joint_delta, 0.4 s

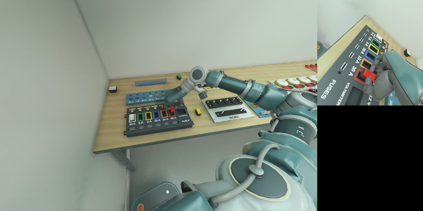R joints 58 81 -61 112 113 -64 -52, 427 -253 64, -1 1 -100, 26 96 1, 6, tips 18 31 107, 18 60 108, 7 45 63, -10 42 56, -22 42 51. Torso joints 596. Base. Camera 123 -37 515, 60 -27 -75, -41 -91 0

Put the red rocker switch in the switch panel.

R499484496489493481489494t500511494i502488494m500500500r500500500l500500500 B500500500
